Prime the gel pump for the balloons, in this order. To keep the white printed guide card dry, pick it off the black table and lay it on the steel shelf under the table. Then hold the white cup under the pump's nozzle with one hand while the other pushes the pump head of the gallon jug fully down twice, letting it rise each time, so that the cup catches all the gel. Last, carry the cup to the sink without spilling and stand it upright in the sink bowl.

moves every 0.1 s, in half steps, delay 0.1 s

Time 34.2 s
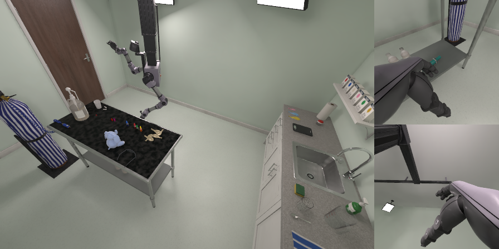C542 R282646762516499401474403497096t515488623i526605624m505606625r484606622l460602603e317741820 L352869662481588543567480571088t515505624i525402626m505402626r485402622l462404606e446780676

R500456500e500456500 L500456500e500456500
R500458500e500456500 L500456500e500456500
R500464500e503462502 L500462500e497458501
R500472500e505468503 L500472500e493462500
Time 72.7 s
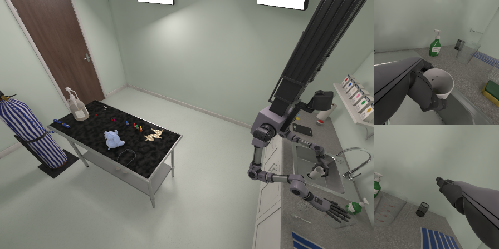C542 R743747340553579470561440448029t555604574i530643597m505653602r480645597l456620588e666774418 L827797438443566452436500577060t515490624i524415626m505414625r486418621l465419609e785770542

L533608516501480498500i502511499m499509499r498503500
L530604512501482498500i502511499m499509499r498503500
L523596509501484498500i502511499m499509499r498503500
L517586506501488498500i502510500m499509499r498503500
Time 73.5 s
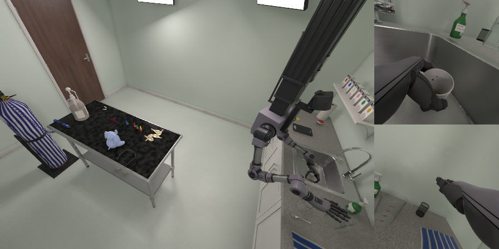C542 R743747340553579470561440448029t555604574i530643597m505653602r480645597l456620588e666774419 L834831441451566443424500565060t515490624i524415626m505414625r486417622l465419609e780774535

L503520499i502511500m499509499r498503500
L500514500i502511499m499509499r498503500
Li502511499m499508499r498503500
Lt499476497i502511499m499508499r498503500
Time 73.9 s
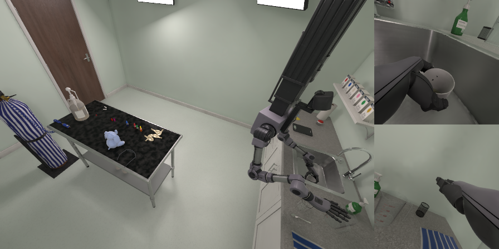C542 R743747340553579470561440448029t555604574i530643597m505653602r480645597l456620588e666774419 L835834440451566443424501565060t517490624i524415625m505414625r486418622l465419609e781774532

Rl500499500 Li502511500m499508499r498503500
Li502511500m499508499r498503500
Lt499482498i501508500m499506499r499502500
Rl499504495 Lt499494500i501503500m500502500r500501500
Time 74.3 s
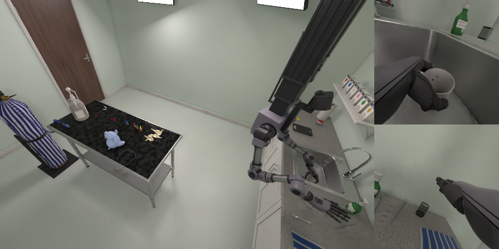C542 R743747340553579470561440448029t555604574i530643597m505653602r480645597l457617591e666774419 L835834440452566443424501565060t517490624i524415626m505414625r486418622l465419609e781774532

Lt500501500i500500499m500500501r500499500
Li500499500m500499500l500499500
Lr500499500l500498500
Lt500501500i500499501m500499500r500499500
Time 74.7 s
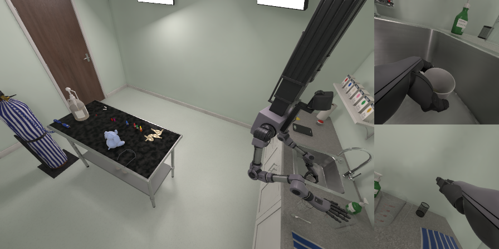C542 R743747340553579470561440448029t555604574i530643597m505653602r480645597l456620588e666774418 L835835441451567443424500565064t517492624i524414625m505413625r486417622l465419609e781774532

Lt500503500i500497500m500497500r500497500l499497500
Lt499508500i501494500m500493500r499491500l499496500
Lt498510500i501491500m500491500r499488500l498492499
Lt498510500i501491500m500490500r499488500l498491498
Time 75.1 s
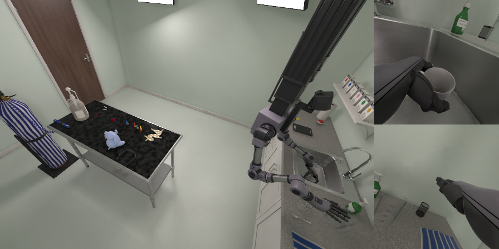C542 R743747340553579470561440448029t555604574i530643597m505653602r480645597l456620588e666774418 L835835441451567443424500565073t517497624i525409626m505408625r485411622l464414609e781774532

Lm500494500
Li500498500m500498500l499494498
L502498501
L506486506
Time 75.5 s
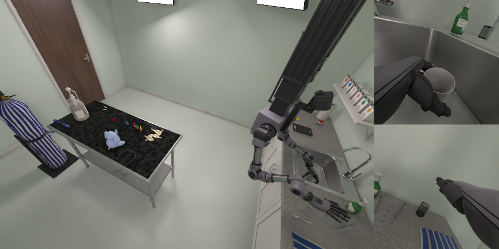C542 R743747340553579470561440448029t555604574i530643597m505653602r480645597l456620588e666774418 L835835441451567443424500565089t515505624i525402626m505401625r485402622l462405607e781774532

L512470512
L518450520
L524440526
L524430529
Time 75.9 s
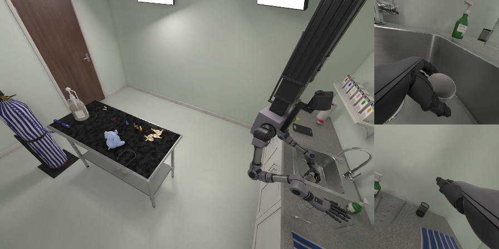C542 R743747340553579470561440448029t555604574i530643597m505653602r480645597l456620588e666774418 L838826445452567444424500565089t515505624i525402626m505401625r485402622l462405607e783772539

L523426528502502497500
L511414528510504492500
L497402528518506485500
L483392527527504479500
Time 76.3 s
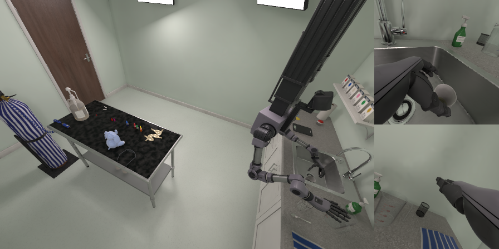C542 R743747340553579471561440448029t555604574i530643597m505653602r480645597l456620588e666774418 L841809451454573449426500567089t515505624i525402626m505401625r485402622l462405607e788766551

L475388529533504473500
L470388529535500470500
L469390530532498471500
Rl500499500 L472408527527496475500
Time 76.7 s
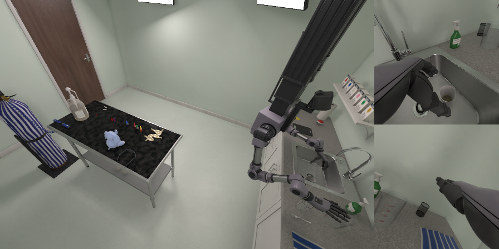C542 R743747340553579471561440448029t555604574i530643597m505653602r480645597l456620588e666774418 L836787458471590468425499567089t515505624i525402626m505401625r485402622l462405607e791760560

L479432522520498482500
L488462512511498490500
Rl499504495
hold
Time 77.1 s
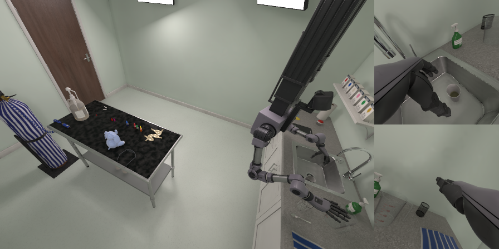C542 R743747340553579470561440448029t555604574i530643597m505653602r480645597l457618591e666774418 L833777461480595476424500565089t515505624i525402626m505401625r485402622l462405607e792758560

hold
hold
hold
hold
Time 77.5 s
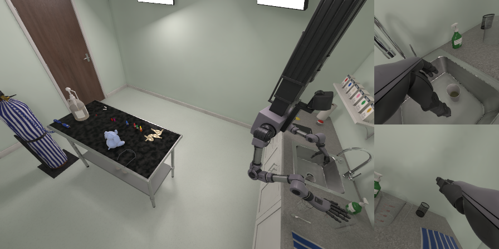C542 R743747340553579470561440448029t555604574i530643597m505653602r480645597l456620588e666774418 L833778461480595476424500565089t515505624i525402626m505401625r485402622l462405607e793758560

hold
hold
hold
hold
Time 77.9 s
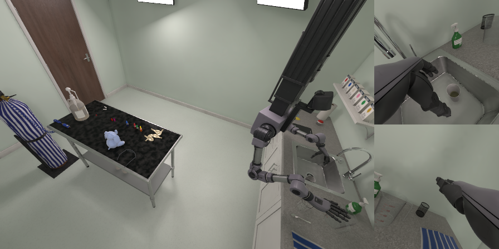C542 R743747340553579470561440448029t555604574i530643597m505653602r480645597l456620588e666774418 L833778461480595476424500565089t515505624i525402626m505401625r485402622l462405607e793758560

hold
hold
hold
hold
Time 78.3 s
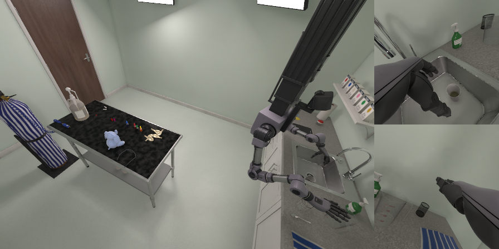C542 R743747340553579470561440448029t555604574i530643597m505653602r480645597l456620588e666774418 L833778461480595476424500565089t515505624i525402626m505401625r485402622l462405607e793758560

hold
hold
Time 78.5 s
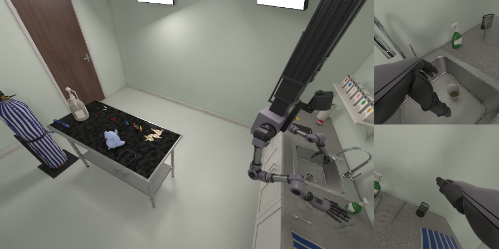C542 R743747340553579470561440448029t555604574i530643597m505653602r480645597l456620588e666774418 L833778461480595476424500565089t515505624i525402626m505401625r485402622l462405607e793758560

hold
hold
hold
hold
hold
hold
hold
hold
hold
Rl500499500
hold
hold
Rl499504495
hold
hold
hold
hold
hold
hold
hold
hold
hold
hold
hold
hold
hold
hold
hold
hold
hold
hold
hold
hold
hold
hold
hold
hold
Rl500499500
hold
hold
Rl499504495
hold
hold
hold
hold
hold
hold
hold
hold
hold
hold
hold
hold
hold
hold
hold
hold
hold
hold
hold
hold
hold
hold
hold
hold
Rl500499500
hold
hold
Rl499504495
hold
hold
hold
hold
hold
hold
hold
hold
hold
hold
hold
hold
hold
hold
hold
hold
hold
hold
hold
hold
hold
hold
hold
hold
hold
hold
Rl500499500
hold
hold
Rl499504495
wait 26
Rl500499500
hold
hold
Rl499504495
done
